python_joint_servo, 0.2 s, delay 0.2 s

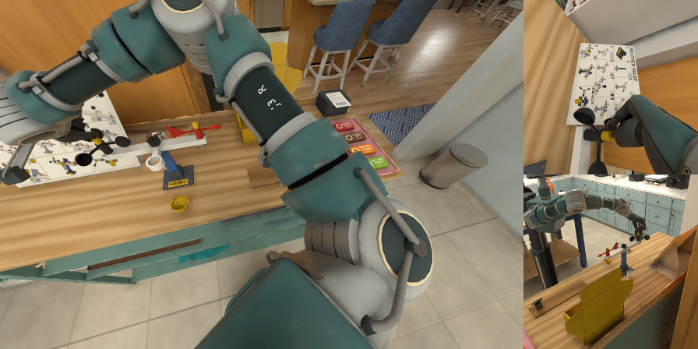R joints 114 9 -117 84 63 -63 49, 669 41 222, 30 -44 -85, 88 46 7, 0, tips 5 52 119, 18 46 124, 6 45 68, -10 41 61, -21 40 55. Torso joints 721. Base. Head -44 56. Camera 105 -50 560, 41 -39 -83, -69 -73 0
arm.servo_j([1.991, 0.158, -2.046, 1.461, 1.101, -1.098, 0.863])
arm.gripper.move(0.000)
arm.move_thumb(0.005, 0.052, 0.119)
arm.move_index(0.018, 0.046, 0.124)
arm.move_middle(0.006, 0.045, 0.068)
arm.move_ring(-0.010, 0.041, 0.061)
arm.move_little(-0.021, 0.040, 0.055)
torso.move(0.721)
base.move(0.000, 0.000, 0.000)
head.move(-0.759, 0.975)

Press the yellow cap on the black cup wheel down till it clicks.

arm.servo_j([1.964, 0.158, -2.065, 1.473, 1.086, -1.089, 0.885])
arm.move_thumb(0.016, 0.054, 0.120)
arm.move_index(0.020, 0.036, 0.119)
arm.move_middle(0.006, 0.044, 0.068)
arm.move_ring(-0.010, 0.041, 0.059)
arm.move_little(-0.021, 0.041, 0.053)
torso.move(0.719)
head.move(-0.757, 0.975)
